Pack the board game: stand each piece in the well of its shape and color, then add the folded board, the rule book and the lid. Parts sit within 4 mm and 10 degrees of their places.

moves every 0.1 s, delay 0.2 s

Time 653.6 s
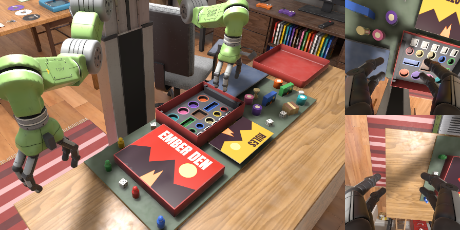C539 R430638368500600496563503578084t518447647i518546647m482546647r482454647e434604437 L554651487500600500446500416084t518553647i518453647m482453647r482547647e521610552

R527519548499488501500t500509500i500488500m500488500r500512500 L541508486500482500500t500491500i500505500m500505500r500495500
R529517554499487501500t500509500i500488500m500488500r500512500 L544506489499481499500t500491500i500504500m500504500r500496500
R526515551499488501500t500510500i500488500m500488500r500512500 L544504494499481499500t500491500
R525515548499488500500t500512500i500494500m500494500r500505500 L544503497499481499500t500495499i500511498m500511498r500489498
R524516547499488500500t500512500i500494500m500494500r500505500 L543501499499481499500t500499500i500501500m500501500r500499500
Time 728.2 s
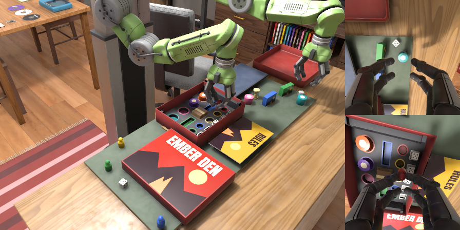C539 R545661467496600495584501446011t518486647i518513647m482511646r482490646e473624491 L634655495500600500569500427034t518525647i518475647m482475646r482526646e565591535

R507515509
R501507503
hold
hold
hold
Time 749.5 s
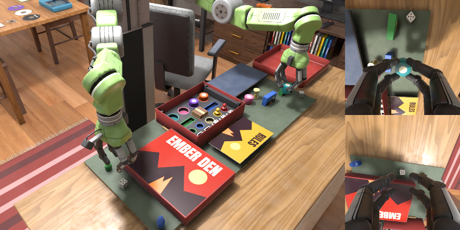C539 R464654391501600499420501560029t518478647i518523647m482522646r482478646e448604463 L610657489498600502569502428012t519515645i518486645m482487645r482515645e550602536

L445497487t499498499i500502499m500503499r500497499
L445498487502500503500r500496499
L445499487503500503500t499496499i500505498m500506498r500493498
L445501487503500503500t499495498i500506497m500508497
L445502487
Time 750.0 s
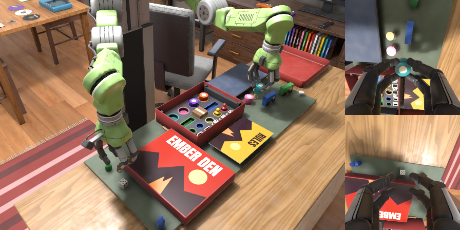C539 R464654391500600499420501560029t518478647i518523647m482522646r482478646e448604463 L582654483495600505569507428014t519515646i518486645m482486645r482516645e536605538

L446502487502500502500t499496498i501506498
Re505501510 L446503487503500503500e487496506
L446503487r501493497e488497505
L446505487502500503500t499495498i501507498m501509497r501492497e488501505
Re505502510 L447506487t499494498i501508497m501509496r501491497e489500505
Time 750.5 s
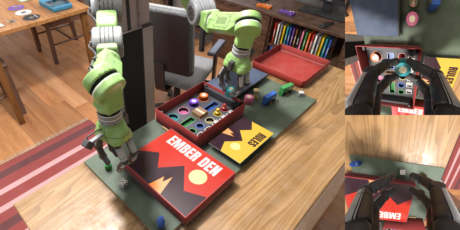C539 R464654391500600499420501560029t518478647i518523647m482522646r482478646e448605463 L553654477492599509569512428013t519515645i518486645m482487645r482515645e526605538

L447507486502500502500i501508497m501510496r501491497
L447509487502500502500i501508497r501491497
R499502499 L448512487501499503500i501507497m501509496r501491497
L450517487501499503500
L453522488501500502500t499495498i501506498m501508497r501492497
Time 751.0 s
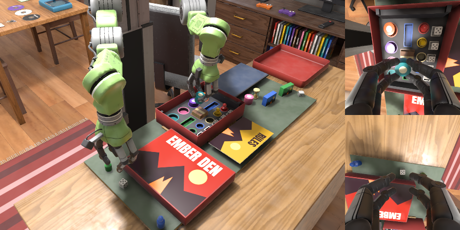C539 R464654391500600499420501560029t518478647i518523647m482522646r482478646e448605463 L525657471489599513568517429013t519515645i518486645m482487645r482515645e517605534

L465525491501500501500
L479525494500500501500
L490518496
L496509498
L499504498t499497499i501504499m501506498r501494498
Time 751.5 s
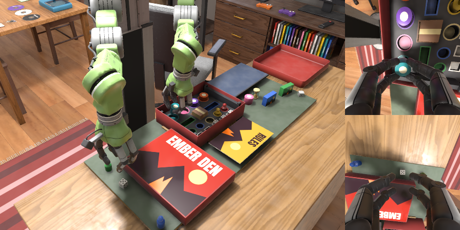C539 R464654391501600499420501560029t518478647i518523647m482522646r482478646e448605463 L504667466487598516568520430013t519515645i518486645m482487645r482515645e511610530

Lt499498500i501502500m501504499r501496499
Lt499498499i501503499m501504498
Li501503499m501504498r501497499
Lt499498499i501502499m501504499r501497499
L499504499i501502499m501504499r501497499
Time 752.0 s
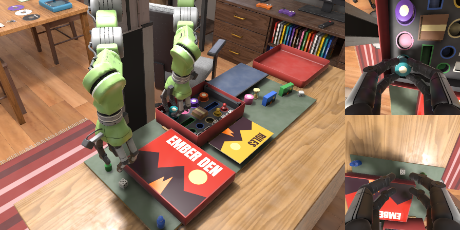C539 R464654391501600499420501560029t518478647i518523647m482522646r482478646e448605463 L504669466486598515568520429014t519516646i518486645m482486645r482515646e511611530

L499506499t499497499i501503499m501505498r501495498
L499508499i501504499m501506498r501495498
L499507498i501504499m501506498r501495498
L499505498i501504499m501506498r501495499
L500504497
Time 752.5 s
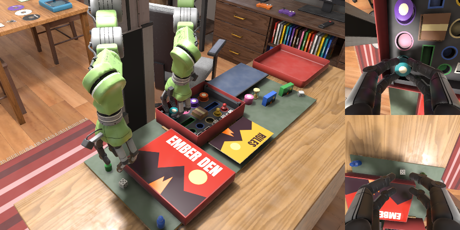C539 R464654391500600499420501560029t518478647i518523647m482522646r482478646e448605463 L504670466486598515568520429014t519516645i518486645m482486645r482515645e511612530

L500505497
L499507498
L498508499i501503499m501505498r501496498
L498508499
Lt500498499i501502499m501505498r501497498
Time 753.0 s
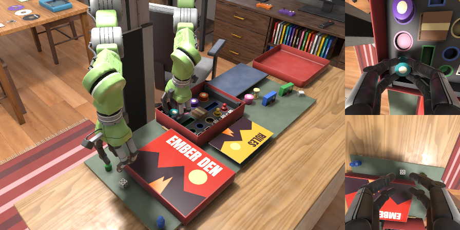C539 R464654391501600499420501560029t518478647i518523647m482522646r482478646e448605463 L504672466486598515568520429014t518516645i518486645m482486645r482515646e511613530

L499504498i501503499m501505498r501497499
Lt500497499i501504499m501506498r501496499
Li501505498m501507497r501495498
R499503498 Li501505498m501506498r501495498
R497505495499500502500 Lt500499499i500502499m500502499r500498499
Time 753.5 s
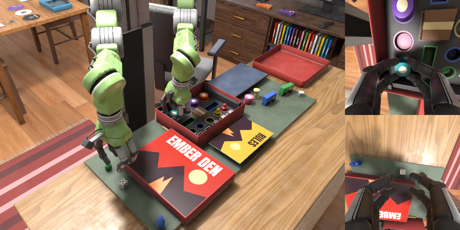C539 R464654391501600499420501560029t518478647i518523647m482522646r482478646e448605463 L504674466486598515568520429014t519515645i518485645m482486645r482515645e511613530

R495509491497500503500 L500502498t500501500i500499500m500499500r500501500
R495520492497500503500 Lt500502500i500498500m500498500r500502500
R496529494 Lt500503500i500498500m500498500r500503500
R498529497 Lt500503500i500497500m500498500r500503500
R499523498 Lt500506500i500493500m500493500r500506500
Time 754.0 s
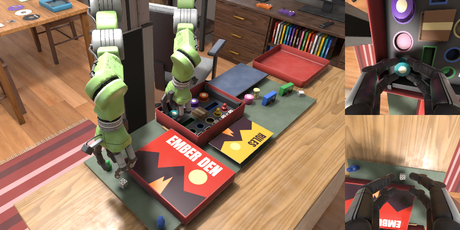C539 R462660388497600497420499560029t518478647i518523647m482522646r482478646e448607462 L504674466486598515568520429017t519517645i518484645m482484645r482516645e511613530

R499514499499500500500 Lt499506501i500491501m500490501r500507501
R499507499 Lt499505501i500491501m500490501
Lt499503501i500496501m500495501r500504501
hold
L498499498
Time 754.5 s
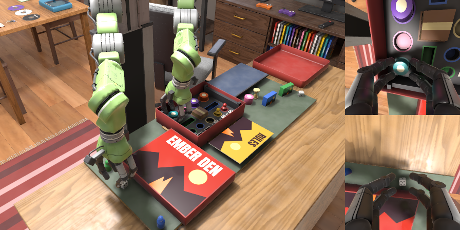C539 R462667388497600496420500560029t518478647i518523647m482522646r482478646e448610463 L504674466486598515568520429032t519524646i518476646m482476646r482523646e511613530

L498495498t500501500
L498492499
L500489500r500501500
L509484502500502500500
L520481506500504500500
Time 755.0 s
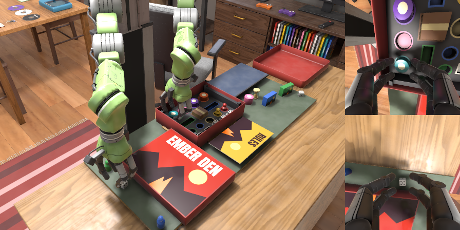C539 R462667388497600496420500560029t518478647i518523647m482522646r482478646e448610463 L504670466486598515568520429035t518525646i518474647m482474646r482525646e511612530

L534482510499507499500
L545486513499509498500
L550490515499510498500
L551492516499510498500
L552494516499510498500
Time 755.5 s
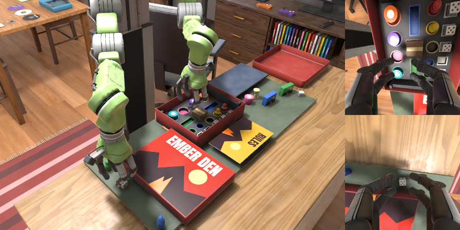C539 R462667388497600496420500560029t518478647i518523647m482522646r482478646e448610463 L520661471489598513560518422035t518526646i518474647m482474646r482526646e515609534

L552496516499510498500
L552497516499510498500
L552497516499510498500
L552497516499510498500
L552498516498510498500
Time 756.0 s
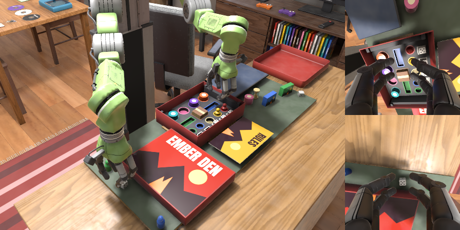C539 R462667388497600496420500560029t518478647i518523647m482522646r482478646e448610463 L549657480493599512545514412035t518526646i518474647m482474646r482526646e523605540

R499503499 L552499516498511498500
L552499516498511498500
L552499516498510498500
L552499516498510498500
L552499516498510499500
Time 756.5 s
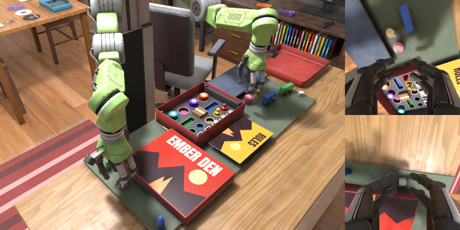C539 R462668388497600496420500560029t518478647i518523647m482522646r482478646e448610463 L577656488497600509528509404035t518526646i518474647m482474646r482526646e531602542

L552499517498510499500
L552499517498510499500
L551499517498510498500
Re505502510 L551499516497509498500e538487504
L551499516497510499500
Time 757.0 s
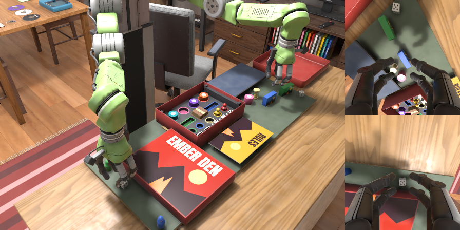C539 R462668388497600496420500560029t518478647i518523647m482522646r482478646e448610463 L606656497498600506510506401035t518526646i518474647m482474646r482526646e544599542

L551499517497510499500
L549499516497509499500
L540499513498508499500
L528499510498506499500
L514499506
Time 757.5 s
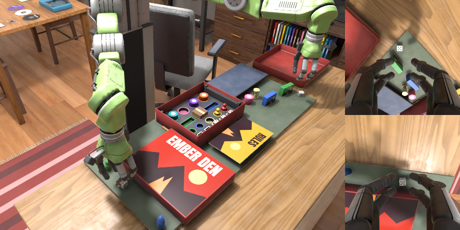C539 R462668388497600496420500560029t518478647i518523647m482522646r482478646e448611463 L633655505498600501492501400035t518526646i518474647m482474646r482526646e562591541

L504499502
L498499500500501499500
hold
L497500500
hold
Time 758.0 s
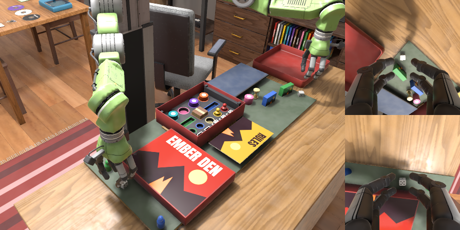C539 R462668388497600496420500560029t518478647i518523647m482522646r482478646e448611463 L640655507499600500488500401035t518526646i518474647m482474646r482526646e568588541

R500503498
R499510498
R499518498500501500500
R498521499
R499520499
R499515498
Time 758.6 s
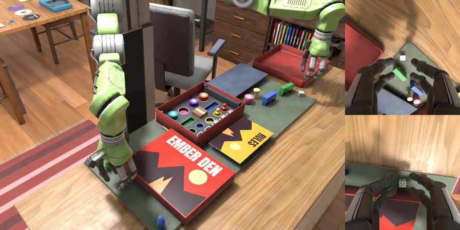C539 R462671388497600496420500560029t518478647i518523647m482522646r482478646e448612463 L640655507499600500488500401035t518526646i518474647m482474646r482526646e568588541

R499511498
R499508499
R499506499
hold
hold
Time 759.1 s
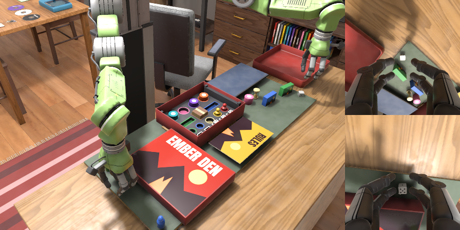C539 R462677388496600496420500561029t518478647i518523647m482522646r482478646e448613463 L640655507499600500488500401035t518526646i518474647m482474646r482526646e568588541

hold
Rt500505500i500494500m500496500r500505500
hold
Rt500505500m500496500
Rt500501500i500499500m500499500r500501500
Rt500505498i500492497m500493498r500507498
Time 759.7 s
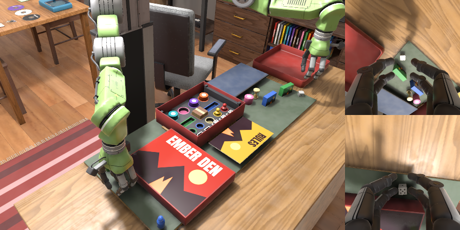C539 R462678388497600496420500561020t518482647i518518647m482519646r482481647e448613463 L640655507499600500488500401035t518526646i518474647m482474646r482526646e568588541

Rt500501500i500499500m500498500r500502500
Rt500503499i500495499m500496499r500504499
R499501499t500506498i500492497m500491497r500510496
R500495499t500499500i500502500m500498500r500501500
R502486500500502499500i500504501m500499501
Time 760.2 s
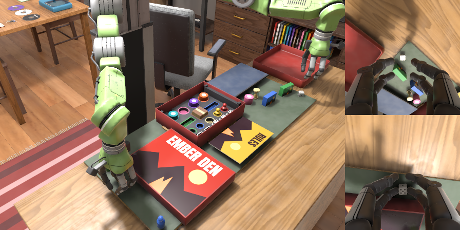C539 R462678388497600496420500561012t518485646i518514646m482517646r482484646e448613463 L640655507499600500488500401035t518526646i518474647m482474646r482526646e568588541

R507475505500506499500
R513469513500511498500t500498501m500498500
R523469522500519497500m500497500
R531473530500525495500r500501500
R536481535499529495500m500497499
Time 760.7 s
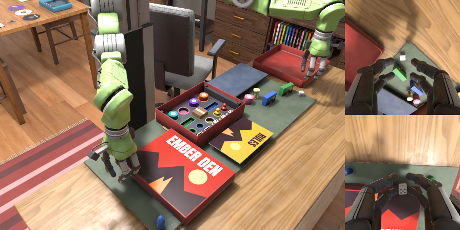C539 R467666392498600495428502570016t518484646i518516646m482517647r482483647e448612466 L640655507499600500488500401035t518526646i518474647m482474646r482526646e568588541

R539488537499531494500
R540494538499532494500
R540498539498533495500r500502499
R540501540497533495500r500503499
R541502540496533495500m500497499
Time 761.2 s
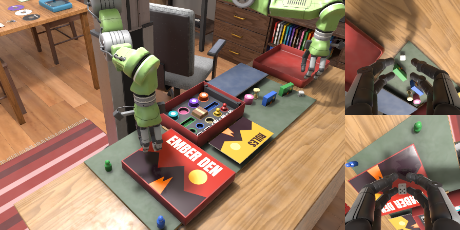C539 R487657411504599490475511596016t518484646i518516646m482516647r482483647e451616480 L640655507499600500488500401035t518526646i518474647m482474646r482526646e568588541

R540503540496533496500
R540505540496533497500r500503499
R541508539496532498500r500504499
R540511538495532498500
R537517535495530499500
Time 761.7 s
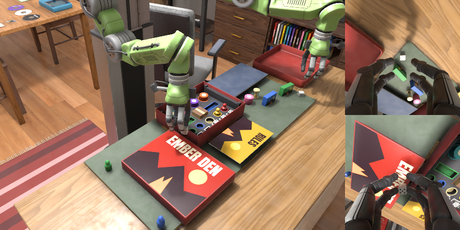C539 R509657432500598479536519591016t518484646i518516646m482516647r482483647e452622492 L640655507499600500488500401035t518526646i518474647m482474646r482526646e568588541

R531523529496525499500m500497498r500504499
R518528518498515499500
R506529507500506499500
R499520500m500497499r500504499
R497510499
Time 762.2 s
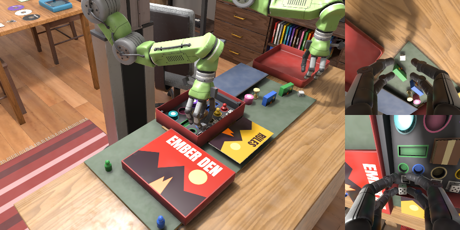C539 R525668447490596473570526567016t518484646i518516646m482516646r482483647e459624494 L640655507499600500488500401035t518526646i518474647m482474646r482526646e568588541

hold
hold
Rm500496499
hold
Rr500504498
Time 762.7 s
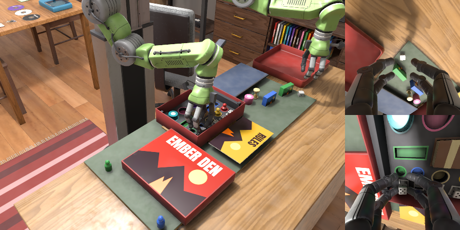C539 R525672447491596474570525567016t518484646i518516646m482517646r482484647e459626494 L640655507499600500488500401035t518526646i518474647m482474646r482526646e568588541

R498504499498499500500
R498506500496499499500r500505498
R498506500496499499500
R498506500
R498505501m500495499r500504499
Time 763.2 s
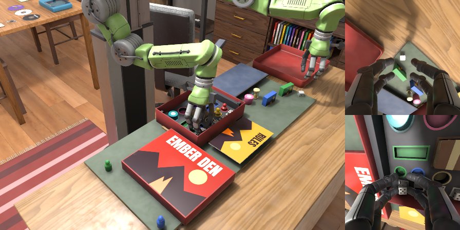C539 R525673446492595470570527567016t518484646i518516646m482517646r482484646e458626495 L640655507499600500488500401035t518526646i518474647m482474646r482526646e568588541

R498503502501500501500
R500502500505502505500
R501502497509503508500m500495499
R502501496509503507500r500505499
R501501496506502505500
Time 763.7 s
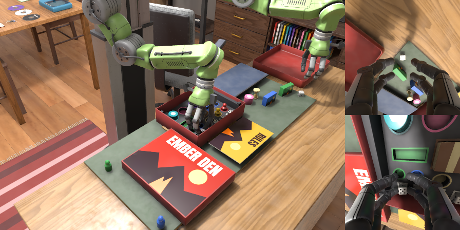C539 R525674447487596474569528567016t518484646i518516646m482516647r482484647e459626495 L640655507499600500488500401035t518526646i518474647m482474646r482526646e568588541

R500501498504501504500m500495499
hold
hold
R498501499
hold
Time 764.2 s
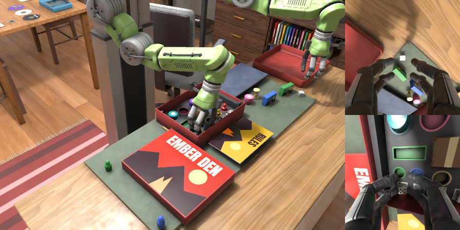C539 R526674446479596482569527567016t518484646i518516646m482516647r482484647e466623490 L640655507499600500488500401035t518526646i518474647m482474646r482526646e568588541

hold
Rm500495498
hold
Rr500506498
Rt500497500i500503500m500498498r500503498
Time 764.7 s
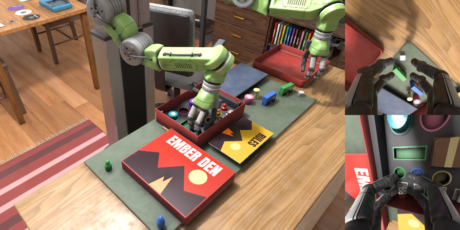C539 R526674446479596482569527567016t518484646i518516646m482516647r482484647e466623490 L640655507499600500488500401035t518526646i518474647m482474646r482526646e568588541

Rt500494500i500507500m500503498r500498498
Ri500506500m500503498r500497498
Rm500504499r500496499
Rm500504500r500496500
Rm500503501r500496501
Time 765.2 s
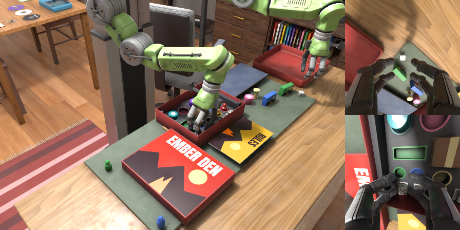C539 R526674446479596482569527567027t518478647i518521646m482518645r482482645e466623490 L640655507499600500488500401035t518526646i518474647m482474646r482526646e568588541

hold
Rm500501501r500498501
Rr500498502
R498499499r500498502
R498496499r500498501
R498493500
R499492500
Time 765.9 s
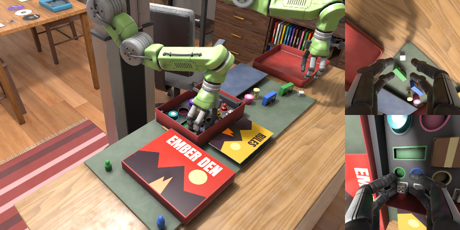C539 R526674446479596482569527567028t518478646i518522646m482522646r482478647e466623490 L640655507499600500488500401035t518526646i518474647m482474646r482526646e568588541

R499494500r500500499
R499497499
hold
hold
R491489494501501499500t500501500i500499500m500499500r500502500 L500501500500496497500t500498500i500503500m500503500r500498500
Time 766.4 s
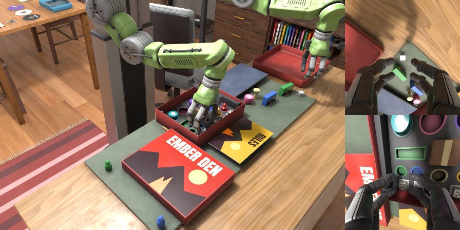C539 R526670446480596482569527567028t518478646i518522646m482522646r482477646e467622490 L640655507499600500488500401035t518526646i518474647m482474646r482526646e568588541

R482477488t500504499i500495499m500495499r500505499 L503504500500493495500t500497499i500505499m500505499r500496499
R469475480502500498500t500501500i500499500m500499500r500501500 L502515500500494495500t500488496i500518494m500518494r500482494
R459480474504500497500t500503499i500495499m500496499r500504499 L500525500500497497500t501500500i500501500m500501500r500499500
R454486469504500496500t500499501i500501501m500501501r500499501 L498527500t500492498i500512496m500512496r500488496
R452491468504500497500 L498520500t500504502i500493503m500493503r500507503
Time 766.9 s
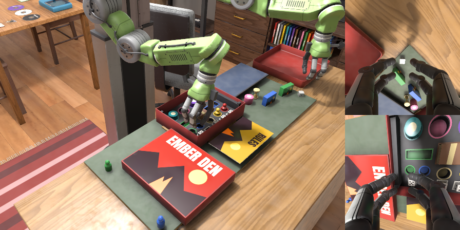C539 R519662442481597484570525567023t518480646i518520646m482520646r482480646e463620489 L642658507504600500495500400025t518522645i518480645m482480645r482521645e567590541

R451494467504500497500 L497512501t500502502
R451496467503500497500t500499500 L497506501i500492503
R451498468503501497500i500501500 Lt500502501
R451498468503501497500
R452499468503500497500
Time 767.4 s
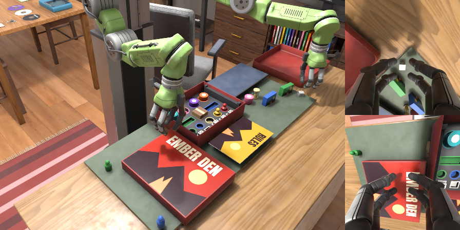C539 R495656426489599491571514569025t518479647i518520647m482521647r482479647e453619487 L643667507505600500496500400026t518521647i518480646m482480646r482521646e568594541

R452500468503500497500
R452502468504500497500
R453502468503500497500
R461502474502500497500
R472502481501500498500
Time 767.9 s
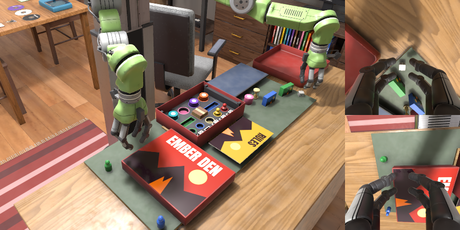C539 R472655412496600497572505569026t518479647i518521647m482521647r482479647e448616479 L643667507505600500495500400027t518522647i518478647m482479646r482522646e568594541

R484502489
R493502495500500500500
hold
hold
hold
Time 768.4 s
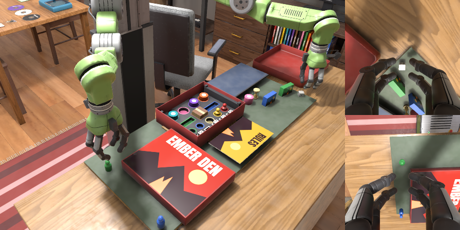C539 R457655402500600500572500569026t518479647i518521647m482521647r482479647e445614472 L642667507505600500495500400027t518522647i518478647m482479646r482522646e568594541

hold
hold
L497508501
L497517501
L497519501
L497516500499501499500
